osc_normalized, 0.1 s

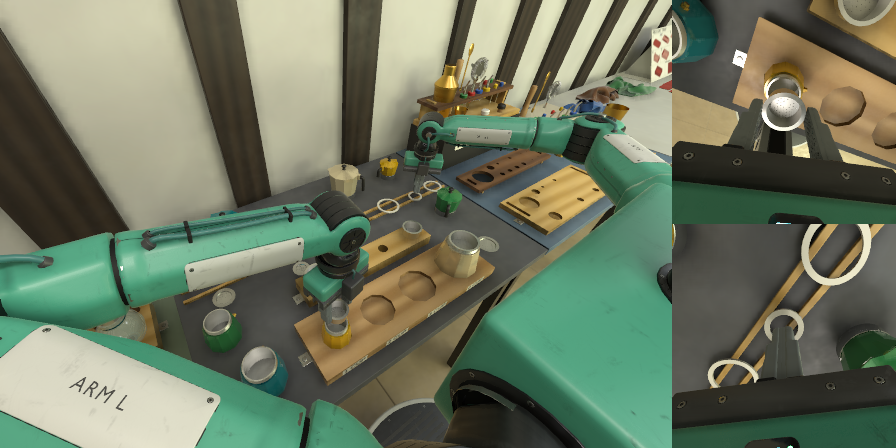R 637 -350 42, 1 0 -100, -69 -72 -1, 0. L 366 144 130, -1 1 -100, 23 -97 -1, 45. Base. Camera 109 314 619, 62 -40 -68, -55 -84 0

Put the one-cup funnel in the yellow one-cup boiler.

[0.003, 0.000, -0.002, 0.000, 0.000, 0.000, 1.00, -0.004, 0.000, -0.012, 0.000, 0.000, 0.000, 0.34, 0.000, 0.000, 0.000]
